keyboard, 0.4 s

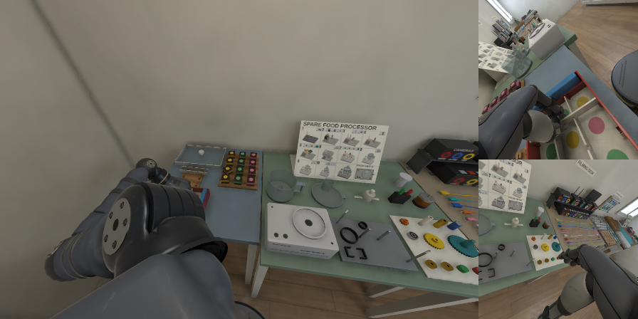R 489 308 78, 0 100 0, 81 0 59, 96, tips 15 -12 123, 21 106 124, 4 106 125, -13 107 122, -28 104 102. L -241 615 409, 6 100 0, -99 6 14, 0, tips 15 -40 124, 23 -53 125, 6 -53 125, -10 -43 56, -22 -42 51. Base. Head 54 41. Camera 660, 0 66 75, 100 0 0

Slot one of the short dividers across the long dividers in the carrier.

L> f11 thumb -1 2 1 middle 1 -1 0
